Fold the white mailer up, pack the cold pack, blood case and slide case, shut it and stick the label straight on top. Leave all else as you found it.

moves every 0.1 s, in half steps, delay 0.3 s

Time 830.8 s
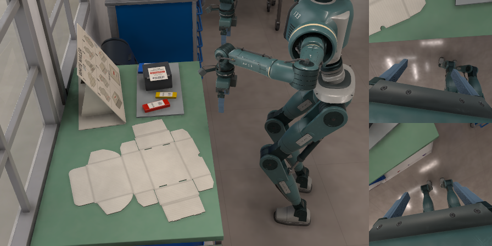C540 R538761710501600500522500597110e569715777 L531770609500600500522500597110e592711566

hold
R500494500 L500494500
R500480500e500482500 L500480500e500482500
R500464500e500464500 L500464500e500464500
R500458500e500456500 L500458500e500456500
R500462500e500460500 L500464500e500460500
R500472500e500470500 L500474500e500470500
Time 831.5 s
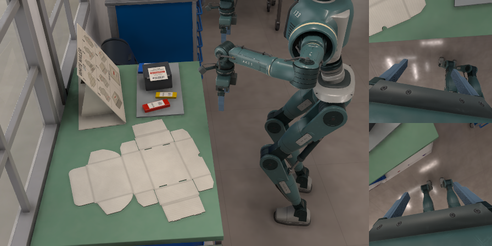C540 R538758710501600500522500597110e569714777 L531767609500600500522500597110e592709566

hold
L500498500
hold
hold
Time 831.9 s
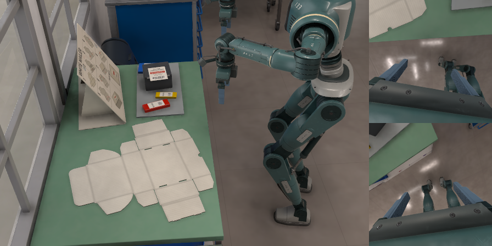C540 R538751710501600500522500597110e569705777 L531760609500600500522500597110e592701566

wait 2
B500502500
B500504501
B500507502
B500509503
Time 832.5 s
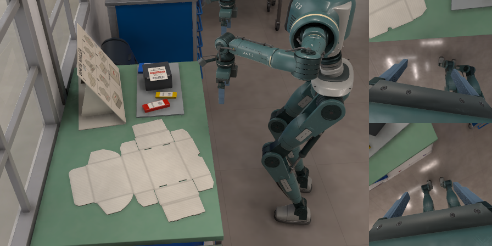C540 R538751710501600500522500597110e569705777 L531760609500600500522500597110e592700565

B500512504
B500514505
B499517506
B499519506
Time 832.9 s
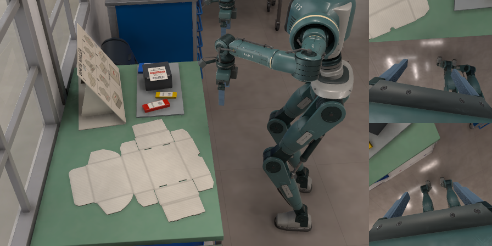C540 R537751706501600500522500598110e568705773 L531760605500600500522500598110e592700561

B500522507
B500524507
B499526508
B499527509
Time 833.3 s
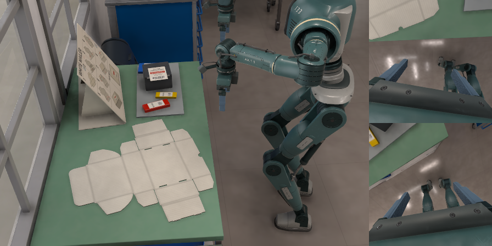C540 R535751698501600500520500598110e565705766 L531760597500600500520500598110e593700555

B500529510
B500531510
B499533510
B499534510
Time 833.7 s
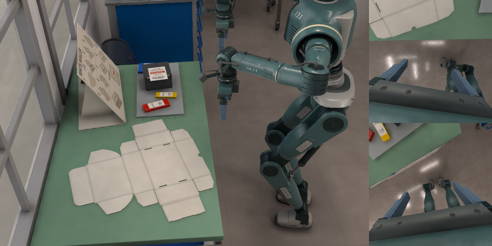C540 R533751684501600500518500598110e561705753 L531760583500600500518500598110e594700542

B499535511
B499536512
B499537512
B499538512
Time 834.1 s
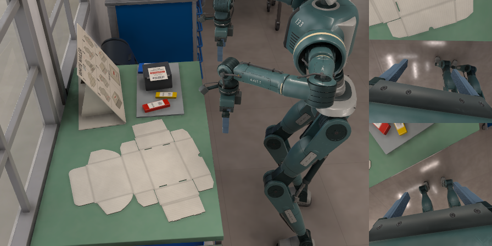C540 R530751666501600500514500599110e556705736 L531760565500600500515500599110e596700527

B499539512
B499539512
B499539513
B499539513
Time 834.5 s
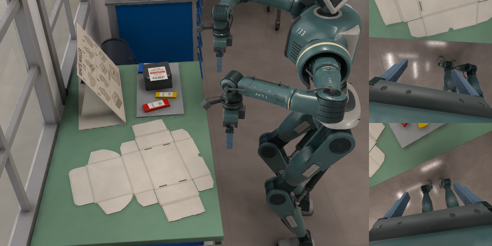C540 R528751644501600500510500599110e551705712 L533760543500600500511500599110e599700505

B499539512
B499538512
B499538512
B500537512
